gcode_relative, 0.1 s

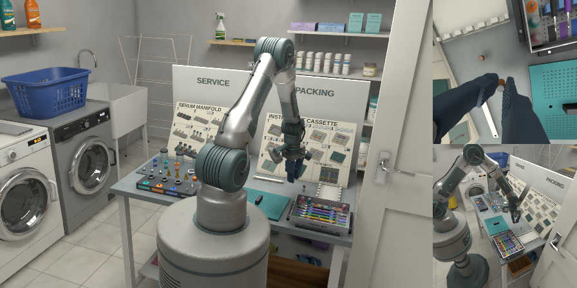R 553 150 73, 12 2 -99, -99 3 -12, 13. Base. Camera -596 -723 786, 59 71 -37, 77 -63 2

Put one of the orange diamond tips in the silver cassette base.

G91 G1 X-2.3 Y-27.7 Z0.1 A0.0 B-0.8 C6.1 S10.8
